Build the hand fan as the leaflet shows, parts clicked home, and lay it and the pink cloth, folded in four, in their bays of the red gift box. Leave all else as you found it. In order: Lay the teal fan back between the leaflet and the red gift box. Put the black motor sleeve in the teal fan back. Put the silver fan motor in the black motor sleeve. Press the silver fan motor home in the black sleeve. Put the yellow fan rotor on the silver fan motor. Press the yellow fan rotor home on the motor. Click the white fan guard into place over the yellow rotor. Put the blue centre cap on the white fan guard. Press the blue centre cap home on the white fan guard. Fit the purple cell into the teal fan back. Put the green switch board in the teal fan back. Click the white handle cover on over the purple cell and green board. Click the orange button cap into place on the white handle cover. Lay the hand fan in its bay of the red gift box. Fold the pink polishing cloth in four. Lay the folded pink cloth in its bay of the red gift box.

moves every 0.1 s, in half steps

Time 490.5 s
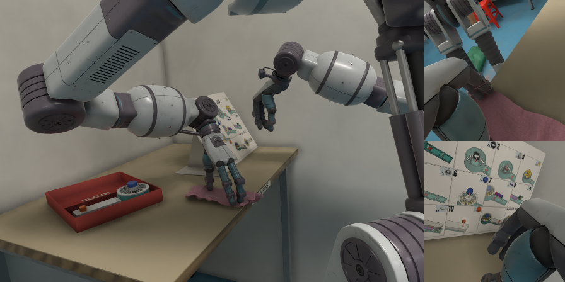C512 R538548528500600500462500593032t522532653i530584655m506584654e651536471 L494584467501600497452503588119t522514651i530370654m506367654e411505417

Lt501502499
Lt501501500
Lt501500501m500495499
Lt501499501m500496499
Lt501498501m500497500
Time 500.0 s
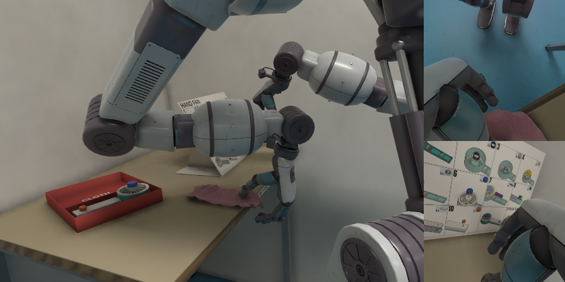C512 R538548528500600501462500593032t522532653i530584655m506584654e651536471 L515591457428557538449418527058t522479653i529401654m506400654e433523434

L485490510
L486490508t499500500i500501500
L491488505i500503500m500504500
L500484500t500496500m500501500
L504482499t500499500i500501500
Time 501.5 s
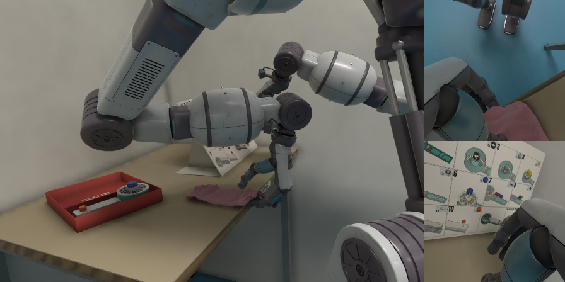C512 R538548528500600501462500593032t522532653i530584655m506584654e651536471 L514583458427557538449418527035t522470653i529415654m506415654e432521435

Lt499500500i501500500
Lt500499500i500501500m499500500
Lt501492498i500505499m500503499
L500502500t500498500i500502500m500503500
L502504499i500499500m500500501
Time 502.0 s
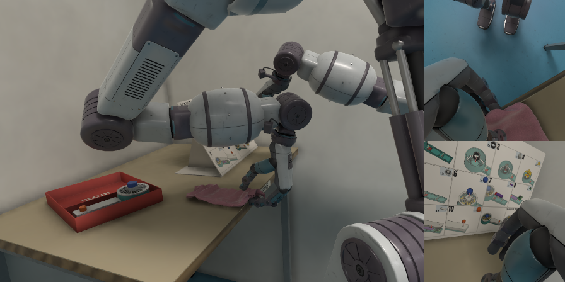C512 R538548528500600501462500593032t522532653i530584655m506584654e651536471 L514583457427557538449418527027t522465652i530418654m506417654e432521435

L502506499499502498500t500498500i500501500m500501500
L503506498t500500501i500502500m500502500
L503506498t500497501i500503501m500505500
L503506498t499497501i500503501
L504506499t500495500i500504500m500505500
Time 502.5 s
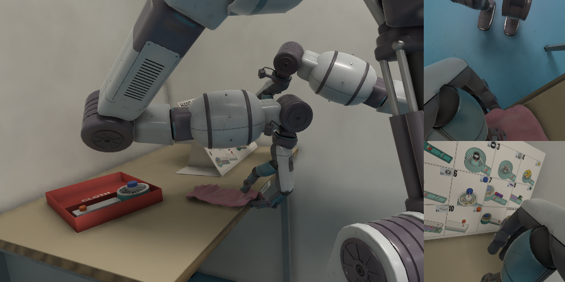C512 R538548528500600501462500593032t522532653i530584655m506584654e651536471 L514584457428558538449418527021t521462654i530421655m506421654e432521435

L504506499t500494500i500506500m500505500
L503506498t500495500i500506500m500505500
L503506498t500495500i500506500m500505500
L503506498t500495500i500506500m500505500
L504504499t500495500i500506500m500505500
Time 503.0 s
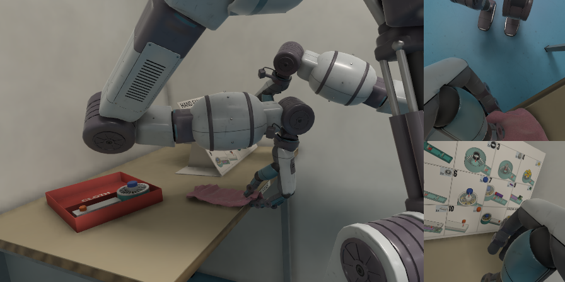C512 R538548528500600501462500593032t522532653i530584655m506584654e651536471 L515586456428558538449418527005t522454654i530430655m506429655e433522435

L502504499t500495500i500506500m500505500
Lt500494500i500507500m500505500
Lt500494499i500507499m500505500
Lt500492499i500507498m500505500
Lt500494498i500506498m500501499
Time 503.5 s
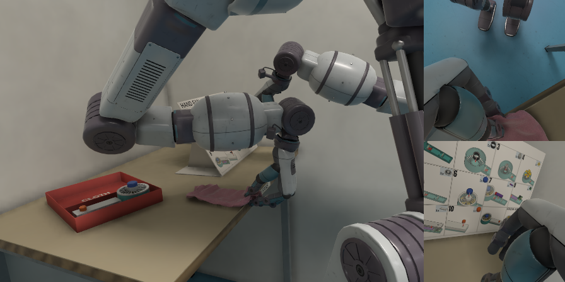C512 R538548528500600501462500593032t522532653i530584655m506584654e651536471 L516586456428558539449419527000t521453655i530434656m506435655e433522435

Lt501488496i500509497m500502498
Lm500502498
L500500500t501487496i499510497m500503499
Lt501487496
Lt502486496
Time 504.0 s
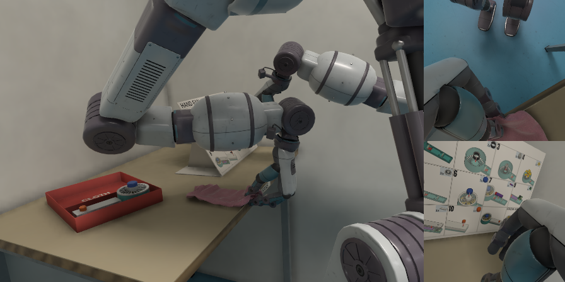C512 R538548528500600501462500593032t522532653i530584655m506584654e651536471 L516586456428558539449419527000t520452654i530435656m506436654e433522435

Lt502489497i499508497m500502499
L500496500t502488497i499509497
L500492500t502487496
L498486501t502486496i500510496
L498482501499500498500t502485496i500511496m501502499
L498478501498500497500t502484495m501503499
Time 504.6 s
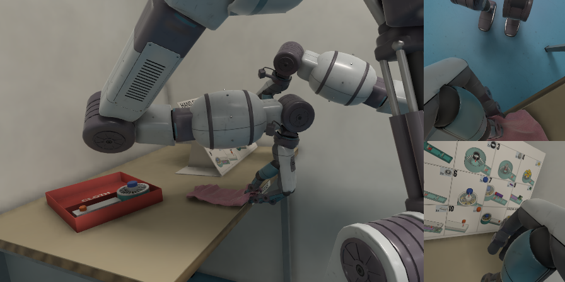C512 R538548528500600501462500593032t522532653i530584655m506584654e651536471 L515584456429558538449419528000t520451654i531434656m506436654e433522435

L497476502498500497500t502484495i498512496
L495476504498500494500t502483494i498513495m500504498
L492474503495500491500t502482494i499514495
L491472505493498488500t503481494i499514495m500504498
L488470507491498482500
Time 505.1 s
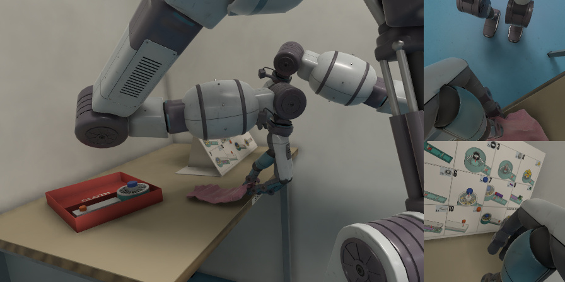C512 R538548528500600500462500593032t522532653i530584655m506584654e651536471 L514577457433564536443424530000t520452654i531435656m506436654e428518434

L483470508490500480500
L483472508490500480500i499514495
L488478507490500485500
L492486506494500489500
L495494504
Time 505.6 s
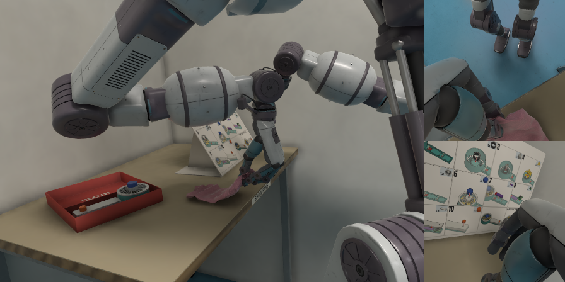C512 R538548528500600501462500593032t522532653i530584655m506584654e651536471 L512572458442576530433435536000t520452654i530435656m506437654e419511428

L498498501
Lt503480493
hold
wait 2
L496498501495500494500
L492496503492500486500e476476483
